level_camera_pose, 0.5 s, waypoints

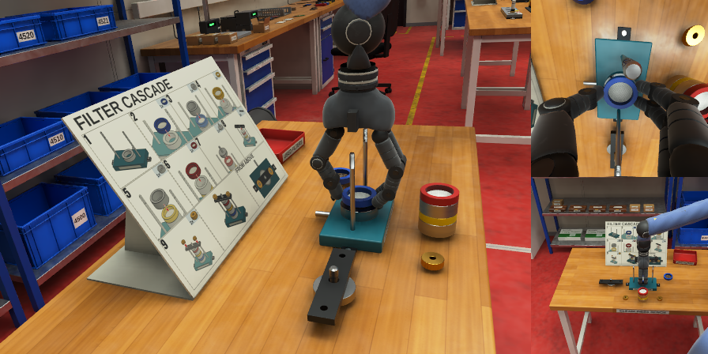R 127 350 691, 0 100 1, 93 0 -36, 49, tips 0 -36 177, 15 35 178, -15 36 178. Base. Camera 1254, -4 41 91, 100 9 0
R532588423500600501593500464049t500500500i500500500m500500500 B500500500

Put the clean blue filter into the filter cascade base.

R532589423500600500594500466035t500509498i500493499m500492499
